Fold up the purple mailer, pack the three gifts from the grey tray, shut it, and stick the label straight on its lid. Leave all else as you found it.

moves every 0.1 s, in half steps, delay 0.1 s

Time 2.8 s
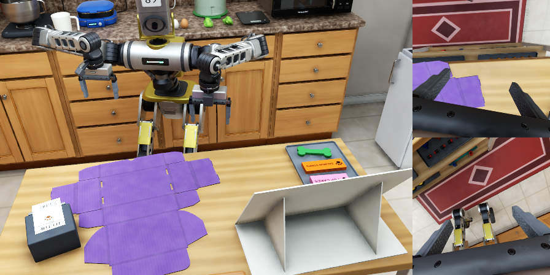C535 R391678565500600500401500514110e333634607 L495682525500600500599500486110e538638582

hold
R500496500 L500496500
R500486500e500486500 L500486500e500486500
R500474500e500472500 L500472500e500472500
R500462500e500462500 L500462500e500462500
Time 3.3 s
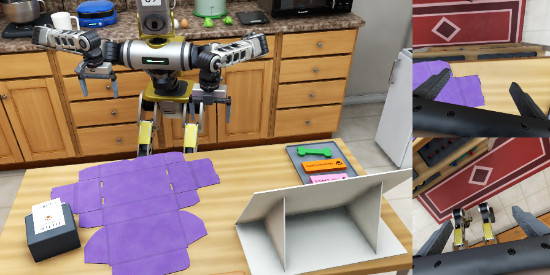C535 R391675565500600500401500514110e333631607 L495679525500600500599500486110e538635582

R500452500e500458500 L500452500e498458501
R500448500e503456500 L500448500e497456500
R500458500e500460500 L500458500e500460500
R500460500e500460500 L500460500e500460500
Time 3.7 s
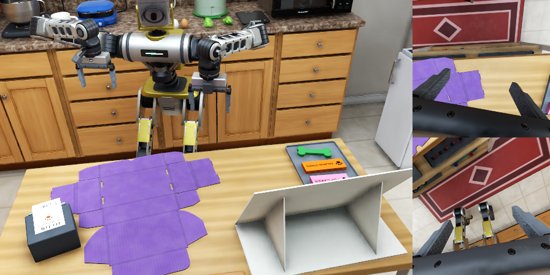C535 R391665566500600500401500514110e333622607 L495668525500600500599500486110e537626582

R500462500e500460500 L500462500e500460500
R500462500e500460500 L500462500e500460500
R500462500e500460500 L500462500e500460500
R500460500e500460500 L500460500e500460500
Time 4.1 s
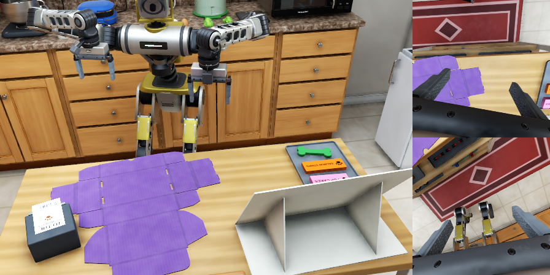C535 R391655566500600500401500514110e333613607 L495659525500600500599500486110e537617582

R500462500e500460500 L500462500e500462500
R500460500e500462500 L500462500e500462500
R500462500e500462500 L500462500e500462500
R500464500e500462500 L500462500e500462500
